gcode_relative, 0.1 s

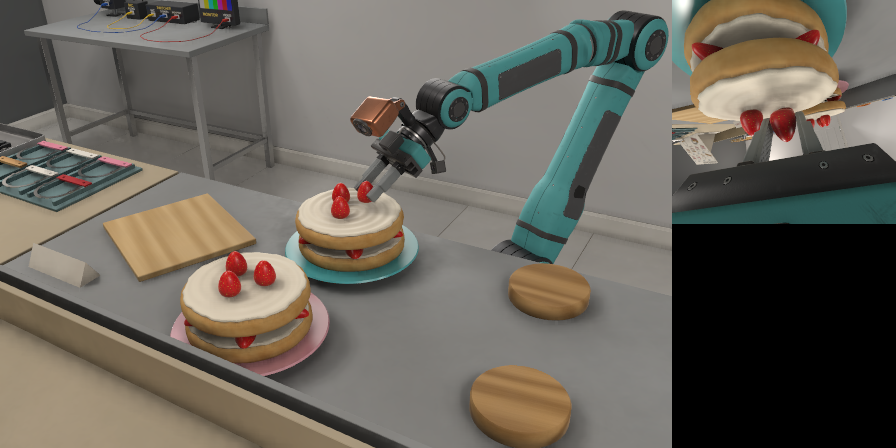R 384 -272 141, 62 -52 -59, 65 76 0, 33. Camera 1494 58 699, -83 -30 -48, -31 95 -5

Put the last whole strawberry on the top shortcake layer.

G91 G1 X0.0 Y0.0 Z0.0 A0.0 B0.0 C0.0 S31.0
